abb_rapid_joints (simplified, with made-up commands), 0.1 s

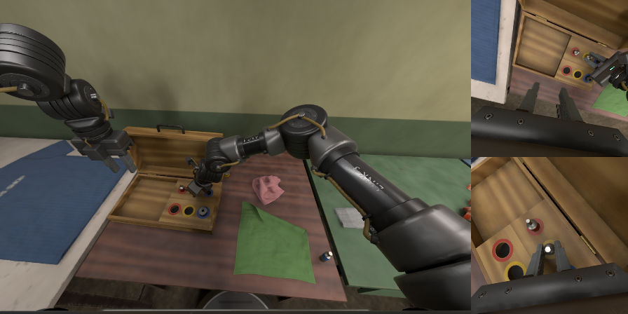R joints 90 -11 -115 83 -40 -14 -57, 510 174 64, 25 43 -86, 86 -50 0, 20. L joints 138 44 -130 123 -69 26 -18, 436 329 283, 0 0 -100, 0 -100 0, 40. Torso joints 754. Base. Head 0 45. Camera 131 0 633, 71 0 -71, 0 -100 0
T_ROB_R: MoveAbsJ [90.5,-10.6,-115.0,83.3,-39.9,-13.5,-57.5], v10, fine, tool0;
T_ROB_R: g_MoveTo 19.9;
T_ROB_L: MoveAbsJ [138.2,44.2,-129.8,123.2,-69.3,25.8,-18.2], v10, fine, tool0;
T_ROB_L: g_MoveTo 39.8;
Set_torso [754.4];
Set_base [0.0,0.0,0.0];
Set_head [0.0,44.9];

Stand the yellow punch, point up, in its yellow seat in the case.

T_ROB_R: MoveAbsJ [90.6,-10.9,-115.1,83.2,-40.4,-13.4,-57.2], v20, fine, tool0;
T_ROB_R: g_MoveTo 33.0;
Set_head [0.1,45.0];
